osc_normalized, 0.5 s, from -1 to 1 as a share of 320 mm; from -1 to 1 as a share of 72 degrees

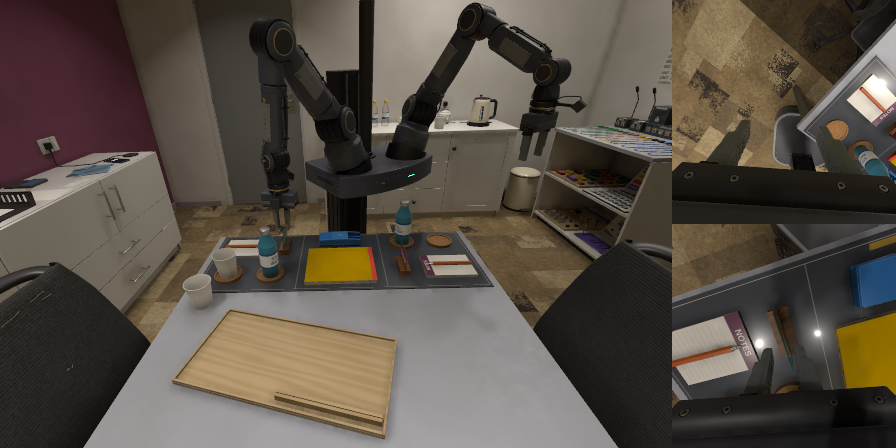R 99 -449 98, 1 -2 -100, 72 70 0, 24. L 519 203 311, 0 0 -100, 0 -100 0, 76. Base. Camera 981 -806 581, -75 48 -46, 56 83 -3

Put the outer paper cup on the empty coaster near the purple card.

[0.010, -0.064, 0.060, -0.024, -0.011, -0.478, 0.49, 0.000, 0.000, 0.000, 0.000, 0.000, 0.000, -0.38, 0.000, 0.000, 0.000]
